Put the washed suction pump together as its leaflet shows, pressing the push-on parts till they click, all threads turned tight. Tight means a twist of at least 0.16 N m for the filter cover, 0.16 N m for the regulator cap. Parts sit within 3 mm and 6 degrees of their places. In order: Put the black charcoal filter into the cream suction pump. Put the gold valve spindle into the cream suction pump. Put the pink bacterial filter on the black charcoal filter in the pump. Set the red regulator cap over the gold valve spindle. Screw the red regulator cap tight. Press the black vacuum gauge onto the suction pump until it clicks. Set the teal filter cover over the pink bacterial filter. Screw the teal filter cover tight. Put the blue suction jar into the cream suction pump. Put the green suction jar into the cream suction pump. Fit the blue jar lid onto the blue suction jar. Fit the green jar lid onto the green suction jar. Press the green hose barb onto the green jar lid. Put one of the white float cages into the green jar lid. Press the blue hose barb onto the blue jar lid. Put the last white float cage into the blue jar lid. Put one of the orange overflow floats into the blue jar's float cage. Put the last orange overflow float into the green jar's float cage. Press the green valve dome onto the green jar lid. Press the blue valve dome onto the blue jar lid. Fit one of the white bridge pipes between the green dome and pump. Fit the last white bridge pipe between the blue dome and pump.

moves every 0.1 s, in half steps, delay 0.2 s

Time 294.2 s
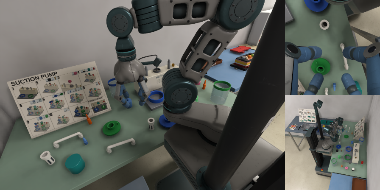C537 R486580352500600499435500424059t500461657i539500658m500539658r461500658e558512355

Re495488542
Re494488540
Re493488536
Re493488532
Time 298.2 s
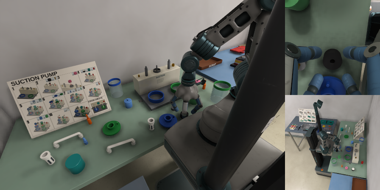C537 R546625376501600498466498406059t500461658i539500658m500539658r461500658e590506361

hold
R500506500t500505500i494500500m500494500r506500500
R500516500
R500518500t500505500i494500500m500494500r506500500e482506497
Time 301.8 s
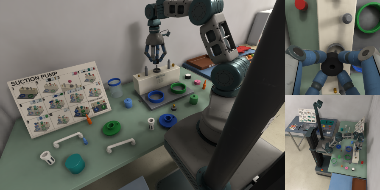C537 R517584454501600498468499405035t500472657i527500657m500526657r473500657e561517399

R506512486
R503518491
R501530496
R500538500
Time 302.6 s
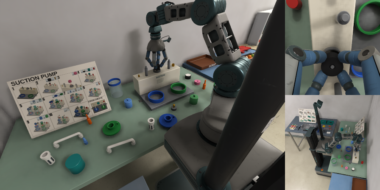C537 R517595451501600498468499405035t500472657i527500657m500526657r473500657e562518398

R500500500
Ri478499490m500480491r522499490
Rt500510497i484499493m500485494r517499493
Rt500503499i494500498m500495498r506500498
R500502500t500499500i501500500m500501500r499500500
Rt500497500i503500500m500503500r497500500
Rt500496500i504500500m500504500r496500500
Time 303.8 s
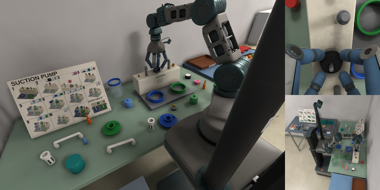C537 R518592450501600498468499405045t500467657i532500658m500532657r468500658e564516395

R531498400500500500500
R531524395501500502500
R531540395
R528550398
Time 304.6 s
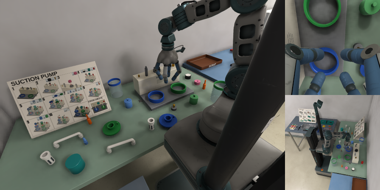C537 R530600410501600500468501405047t500466657i533500658m500533657r467500658e584507369

R520574437
R513560456
R506542479
R502522493
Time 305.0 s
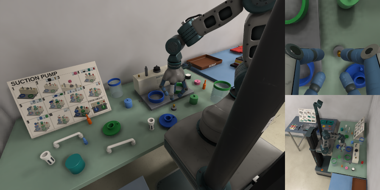C537 R535615394501600500468500405047t500466657i533500658m500533657r467500658e585507365

hold
hold
hold
hold
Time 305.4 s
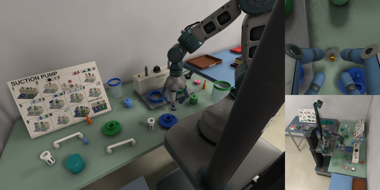C537 R535620392500600500468500405047t500466657i533500658m500533657r467500658e583508366

hold
R501506502t500504500i495500500m500495500r506500500
R503512501
R502516499t500504500i495500500m500495500r506500500
R500520500t500504500i495500500m500495500r506500500
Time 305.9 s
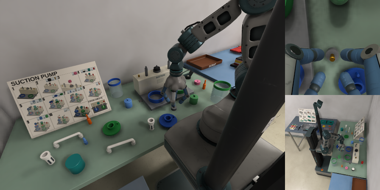C537 R535620392500600500468500405043t500468657i531500658m500531657r470500658e583508366

R500520500t500504500i495500500m500495500r506500500
R501520502t500504500i495500500m500495500r506500500
R500518500t500504500i495500500m500495500r506500500
R500514500t500504500i495500500m500495500r506500500
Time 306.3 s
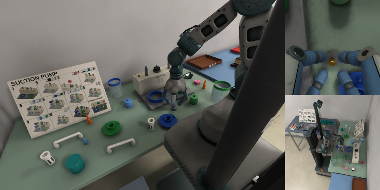C537 R535624392500600500468500405032t500473657i525500658m500525657r477500658e580509368

Rt500504500i495500500m500495500r506500500
Rt500504500i494500500m500495500r506500500
Rt500504500i494500500m500495500r506500500
Rt500504500i494500500m500495500r506500500
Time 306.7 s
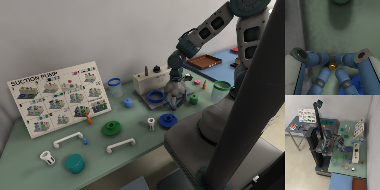C537 R536627392500600500468500405021t500478657i519500658m500519657r484500658e579509369

Rt500505500i494500500m500495500r506500499
Rt500505500i499500499m500495500r501500499
Rt500505500i500500499m500499500
Rt500505500m500500499
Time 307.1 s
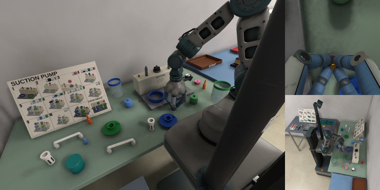C537 R536627392500600500468500405011t500484657i515500659m500514658r487500659e579509369

Rt500502499i492500497m500494497r507500497
Rt500504497i486500494m500487494r513500494
R500498500t500508495i482500491m500481491r518500491
R500480500t500508495m500482491
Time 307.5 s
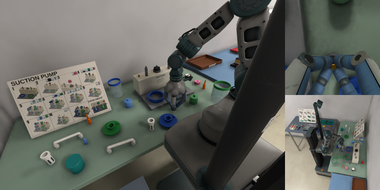C537 R536627392500600500468500405008t500487658i515500658m500514658r488500658e579509369

R500458506
R507436527500498500500
R512422551
R515418573500498500500
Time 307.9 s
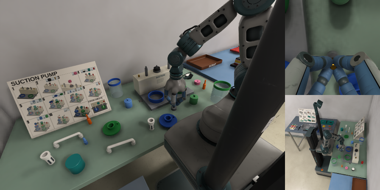C537 R536621393500600500468500405006t500487656i514500658m500513658r489500658e584507367

R517420585500496500500
R520424594
R521428598500496500500
R522432600
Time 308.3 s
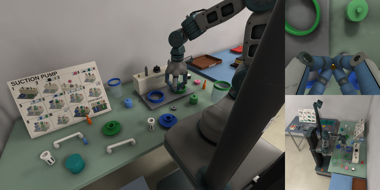C537 R539603409499600500470500405006t500487656i514500658m500513658r489500658e589506367

R522436602501496497500
R524442606501494497500
R521448611e476520562
R518460616502496499500e473526574
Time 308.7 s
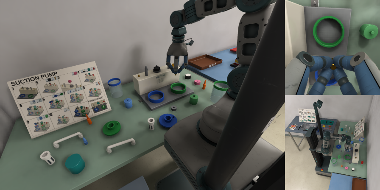C537 R545587434500600500473500404006t500487656i514500658m500513658r489500658e585508376

R516474615502496499500
R505502606500496500500
R495530590
R492544559502498499500
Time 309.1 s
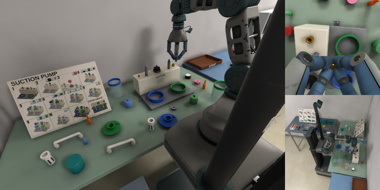C537 R548580455500600500476500403006t500487656i514500658m500513658r489500658e579514393

R491542530i483501491m500483490r516501491
R495524510i483501491r516501491
Ri483501491r516501491
Ri483501491r516501491
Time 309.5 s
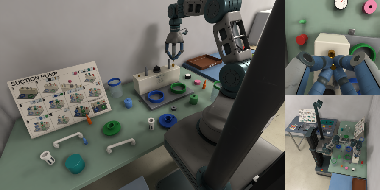C537 R547589466500600499477499403006t500487656i514500658m500513658r489500658e576518401

R500500500i483501491r516501491
R498502501i483502491r516502491
R500512500i483502491r516502491
R500522500i483502491r516502491
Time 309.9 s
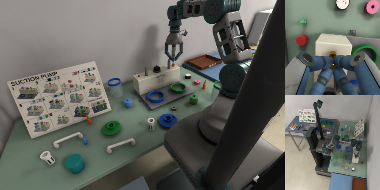C537 R547589466500600500477500403006t500487656i514500658m500513658r489500658e576518401

R500526500i483502491r516502491
R500526500i483502491m501483490r516502491
Ri483502491m501483490r516502491
R500506500i483502491m501483490r516502491
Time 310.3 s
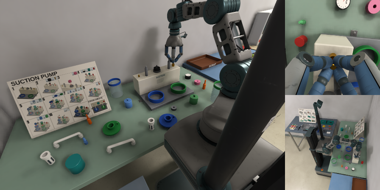C537 R547593466500600500477500403006t500487656i514500658m500513658r489500658e576519401

Ri483502491m501483490r516502491
Ri483502491m501483490r516502491
Rt500505498i487501494m501487493r512501494
Rt500502499i496501498m500495498r504501498
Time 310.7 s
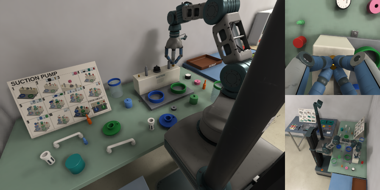C537 R547595466500600500477500403006t500487656i514500658m500513658r489500658e576519401

R499502503t500499500i501500500m500501500r499500500
Rt500497500i503500500m500503500r497500500
R500496500t500495500i505500500m500505500r495500500
R502480499t500483500i516500499m500518499r481500499
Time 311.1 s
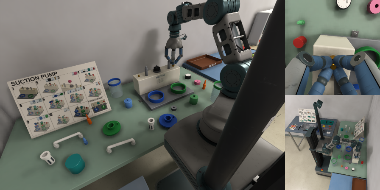C537 R547595466500600500477500403009t500486657i516500658m500515658r487500658e576519401

R508462498500502500500t500477501i523500499m500524499r475500499
R532456490500504500500i518500499m500519499
R560462483500506500500
R582492476500510500500
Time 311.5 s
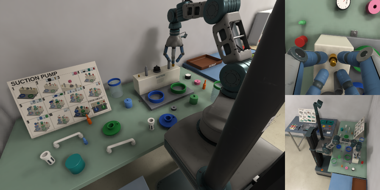C537 R549589466500600500476500403053t500464658i536500658m500536658r465500658e578517399

R592524472500514500500
R592552472500516500500
R588570474500516500500e545506477
R579582479498516501500
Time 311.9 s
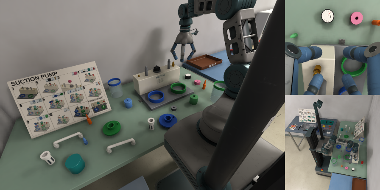C537 R566590461500600500468500405059t500461658i539500657m500539657r461500657e588514391

R573588479500514500500
R562590482500514500500
R549588484500512500500
R533570491500508500500
